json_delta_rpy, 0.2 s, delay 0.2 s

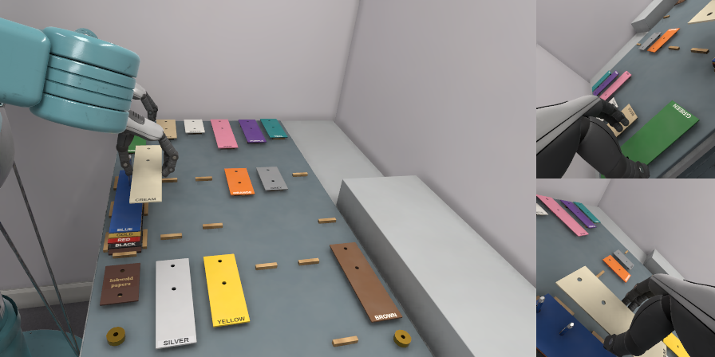R 374 64 102, 1 0 -100, 100 1 1, 53, tips 17 14 125, 21 83 126, 4 83 125. L 332 387 61, 0 0 -100, -100 0 0, 65, tips 15 -7 124, 21 -87 125, 4 -87 126. Base. Camera 413 -629 512, 26 81 -52, 97 -24 10

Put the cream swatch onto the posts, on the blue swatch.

{"right": {"position": {"x": -0.9, "y": 1.0, "z": 0.4}, "grip": 0.40}}
